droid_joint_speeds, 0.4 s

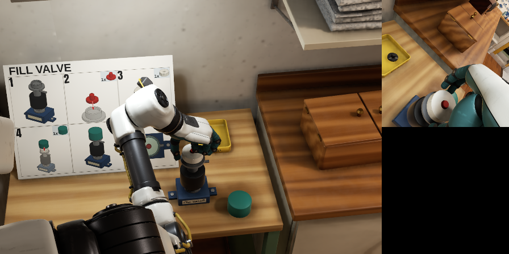R joints 23 16 85 -22 -104 79, 465 -439 161, 0 0 -100, -2 -100 0, 60, tips 16 8 124, 23 84 126, 6 83 126, -10 40 61, -22 40 54. Torso joints 459. Base. Camera -411 -112 1187, 66 -24 -71, -34 -94 0

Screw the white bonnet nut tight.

[-0.62, 0.65, 0.69, 1.26, 0.90, -1.36, 0.40, -0.001, 0.003, 0.000, 0.000, 0.000, 0.000, 0.000, 0.000, 0.000, 0.000, 0.000, 0.003, 0.002, -0.003, 0.008, 0.000, 0.000, 0.000, 0.000]
